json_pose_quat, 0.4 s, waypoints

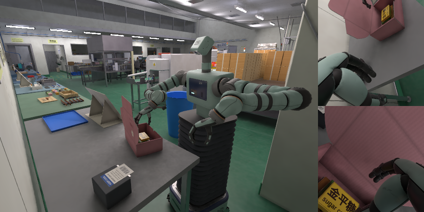R 497 -7 138, 17 0 -99, 99 -1 17, 66, tips 13 0 104, 18 79 105, 4 79 105. L 395 398 198, 13 11 -98, -64 77 0, 34, tips 13 -16 104, 18 -63 105, 3 -62 105. Base. Camera 807 837 545, -43 -85 -31, -89 45 -1
{"right": {"position": [0.497, -0.007, 0.138], "rotation": [0.060, 0.708, 0.701, 0.060], "gripper": 0.066, "thumb": [0.013, 0.000, 0.104], "index": [0.018, 0.079, 0.105], "middle": [0.004, 0.079, 0.105]}, "left": {"position": [0.395, 0.398, 0.198], "rotation": [0.082, -0.341, 0.936, 0.030], "gripper": 0.034, "thumb": [0.013, -0.016, 0.104], "index": [0.018, -0.063, 0.105], "middle": [0.003, -0.062, 0.105]}, "base": [0.000, 0.000, 0.000]}

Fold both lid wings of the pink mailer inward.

{"right": {"position": [0.492, -0.010, 0.161], "rotation": [0.091, 0.705, 0.697, 0.093]}, "left": {"rotation": [0.082, -0.341, 0.936, 0.031], "index": [0.018, -0.062, 0.105]}}
